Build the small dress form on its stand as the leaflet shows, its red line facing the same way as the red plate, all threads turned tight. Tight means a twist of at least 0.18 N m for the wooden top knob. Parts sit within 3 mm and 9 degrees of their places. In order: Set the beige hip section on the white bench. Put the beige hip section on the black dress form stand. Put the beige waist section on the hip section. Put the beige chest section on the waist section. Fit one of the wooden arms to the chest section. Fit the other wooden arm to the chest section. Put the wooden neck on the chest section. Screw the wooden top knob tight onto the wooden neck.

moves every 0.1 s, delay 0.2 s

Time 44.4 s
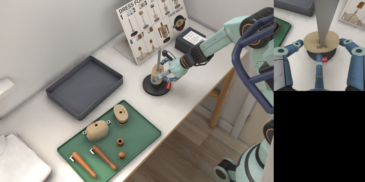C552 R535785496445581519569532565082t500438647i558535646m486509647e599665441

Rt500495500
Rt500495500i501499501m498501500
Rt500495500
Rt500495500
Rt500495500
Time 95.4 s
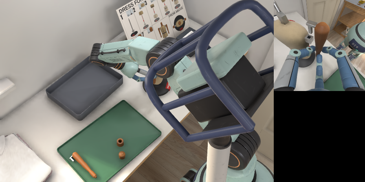C552 R522765480584553506486533407019t500480647i513508647m485509647e527688430

hold
hold
hold
R500501500499500500500
R499503500499501500500
R499504500
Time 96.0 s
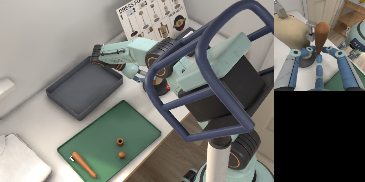C552 R522767480584553506486532406019t500480647i513508647m485509647e527689430

R500504500
R500504500
R500504500
hold
hold
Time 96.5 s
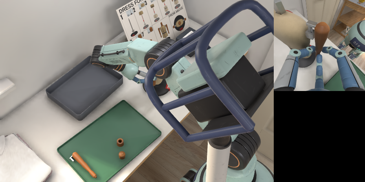C552 R522769480584553505485532406019t500480647i513508647m485509647e526690431

hold
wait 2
R501503499500498500500
R502506499500497500500
R502507499500497500500
R502507499500497500500
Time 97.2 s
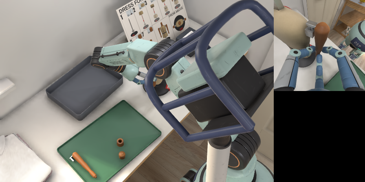C552 R522771480584553507488532406019t500480647i513508647m485509647e526690431

hold
hold
hold
Rt500496500i504502500m496502500
Rt500495500
Rt500494500
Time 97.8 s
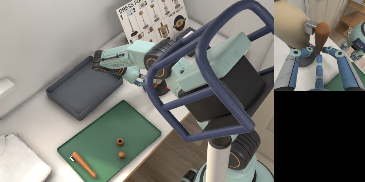C552 R523772480584553509490532406020t500479647i513508647m484509646e526690430

Rt500499500i504502500m496502500
Rt500502500i504503500m496503500
Rt500503500i504503500m495503500
Rt500502500i503502500
hold
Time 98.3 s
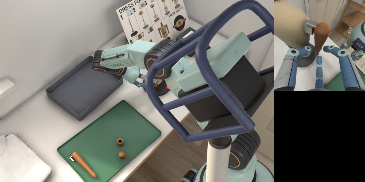C552 R523772480584553509490532406031t500477647i519512647m478513646e526690430

Rt500501500
hold
hold
R494498499
R486494498
R479489497
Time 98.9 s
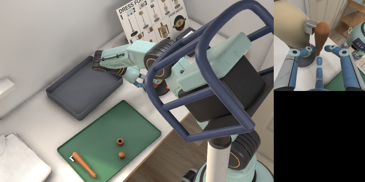C552 R521772480584553509490532406033t500478647i520513647m476514647e525690430

R477485497
R481486498t500501499
R488488499i501499500
R494492499
hold
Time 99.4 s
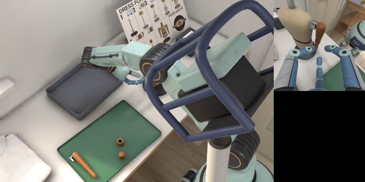C552 R511765479584554509490532406033t500479647i521512647m476514647e522693428

hold
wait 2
R494504491504503501500t500497500m503498500
R487508479509508501500
R483512469514513501500
R481515463517517502500
